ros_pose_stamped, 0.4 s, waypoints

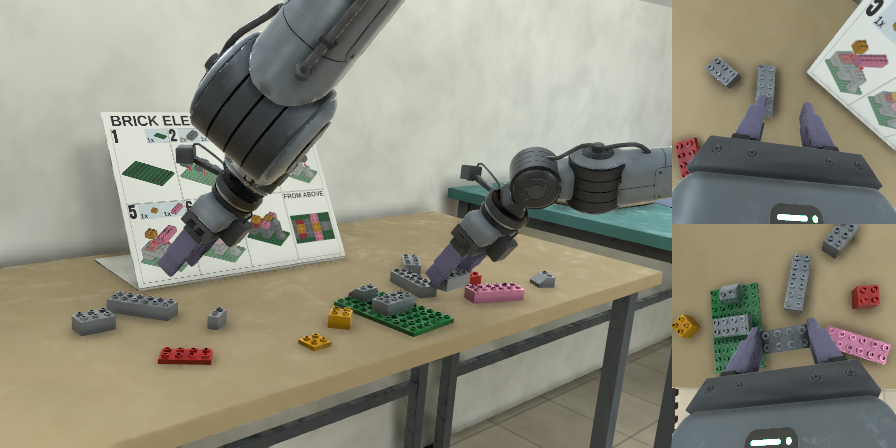R 443 -179 61, 59 7 -80, 11 -99 0, 62. L 641 183 79, 54 32 -78, 51 -86 0, 48. Base. Camera -228 649 367, 73 -64 -23, -65 -76 6
right_pose: {position: {x: 0.4426, y: -0.1785, z: 0.0614}, orientation: {x: -0.948, y: -0.053, z: -0.314, w: 0.018}}
right_gripper: {position: 0.0624}
left_pose: {position: {x: 0.6409, y: 0.1831, z: 0.0787}, orientation: {x: -0.909, y: -0.250, z: -0.321, w: 0.087}}
left_gripper: {position: 0.0476}
base: {forward: 0.0000, left: 0.0000, turn_left: 0.000}

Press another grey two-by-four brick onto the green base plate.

right_pose: {position: {x: 0.4120, y: -0.1029, z: 0.0526}, orientation: {x: -0.948, y: -0.043, z: -0.315, w: 0.015}}
right_gripper: {position: 0.0528}
left_pose: {position: {x: 0.6605, y: 0.2312, z: 0.0651}, orientation: {x: -0.898, y: -0.289, z: -0.316, w: 0.101}}
base: {forward: 0.0000, left: 0.0003, turn_left: 0.000}
